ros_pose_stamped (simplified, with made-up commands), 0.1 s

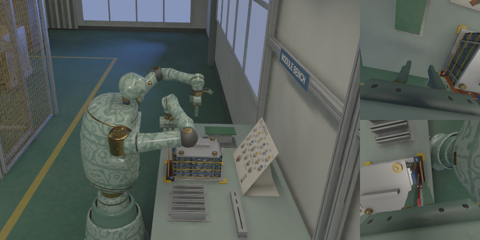R 326 21 237, 1 0 -100, -100 -2 -1, 13. L 495 338 247, 0 0 -100, -5 -100 0, 44. Base. Camera 288 -1688 1155, 5 90 -43, 100 -4 2
right_pose: {position: {x: 0.3265, y: 0.0211, z: 0.2371}, orientation: {x: -0.715, y: 0.699, z: -0.003, w: 0.002}}
right_gripper: {position: 0.0132}
left_pose: {position: {x: 0.4945, y: 0.3377, z: 0.2468}, orientation: {x: -1.000, y: 0.025, z: 0.001, w: 0.000}}
left_gripper: {position: 0.0438}
base: {forward: 0.0000, left: 0.0000, turn_left: 0.000}

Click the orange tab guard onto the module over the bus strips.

right_pose: {position: {x: 0.3439, y: -0.0255, z: 0.2546}, orientation: {x: -0.773, y: 0.634, z: 0.001, w: -0.001}}
left_pose: {position: {x: 0.4948, y: 0.3372, z: 0.2468}, orientation: {x: -1.000, y: 0.025, z: 0.001, w: 0.001}}
base: {forward: 0.0000, left: -0.0001, turn_left: 0.000}
